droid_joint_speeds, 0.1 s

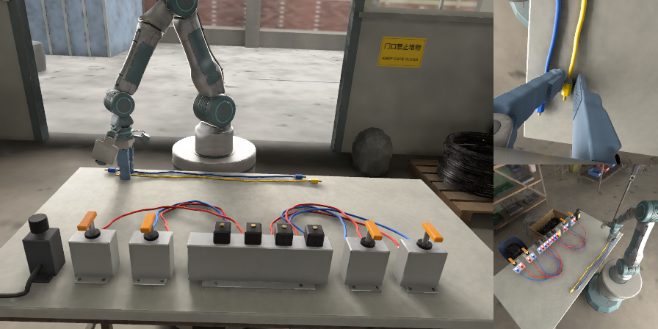R joints 48 16 134 2 29 40, 285 -279 813, 2 0 -100, 100 0 2, 19. Torso joints 62. Base. Camera 1413 101 1369, -91 2 -40, 0 100 4

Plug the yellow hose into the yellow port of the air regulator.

[0.19, -0.09, 0.22, 0.94, -0.37, -1.05, 0.79, 0.000, 0.000, 0.000, 0.00]
